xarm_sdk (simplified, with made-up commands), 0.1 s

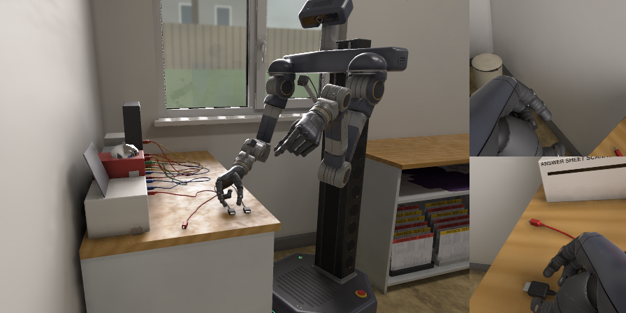R 544 74 791, 27 68 -68, 93 -37 -1, 16, tips 15 25 125, 15 69 125, 6 43 74, -10 40 66, -22 39 59. L 526 266 995, 56 -47 -68, -65 -76 -1, 18, tips 15 -24 124, 15 -71 125, 6 -43 74, -10 -40 66, -21 -39 60. Base. Camera 1094 873 1175, -56 -80 -23, -82 58 0
right.set_servo_cartesian([544.5, 74.4, 790.9, -179.5, -47.0, 67.8])
right.set_gripper_position(143)
right.move_thumb(15.4, 25.2, 124.7)
right.move_index(15.2, 69.5, 125.3)
right.move_middle(6.4, 43.2, 74.2)
right.move_ring(-9.7, 40.0, 66.3)
right.move_little(-21.6, 39.3, 59.5)
left.set_servo_cartesian([526.2, 266.4, 995.1, -179.5, -46.9, -40.7])
left.set_gripper_position(163)
left.move_thumb(15.1, -23.6, 124.0)
left.move_index(14.9, -70.6, 125.2)
left.move_middle(6.4, -43.4, 74.2)
left.move_ring(-9.6, -40.1, 65.9)
left.move_little(-21.0, -39.4, 59.8)
base.move(0.0, 0.0, 0.0)

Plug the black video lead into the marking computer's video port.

right.set_servo_cartesian([549.5, 73.8, 777.1, -180.2, -47.0, 68.3])
right.set_gripper_position(85)
right.move_thumb(15.4, 30.2, 124.7)
right.move_index(15.2, 64.5, 125.3)
right.move_middle(6.3, 43.2, 73.6)
right.move_ring(-10.4, 40.8, 65.7)
right.move_little(-21.5, 39.3, 59.5)
left.set_servo_cartesian([526.2, 266.4, 995.1, -179.4, -46.8, -40.8])
left.set_gripper_position(165)
left.move_thumb(15.0, -23.6, 124.0)
left.move_index(14.8, -70.9, 124.9)
left.move_middle(6.4, -43.5, 74.5)
left.move_ring(-9.7, -40.4, 65.2)
left.move_little(-20.8, -39.4, 60.0)
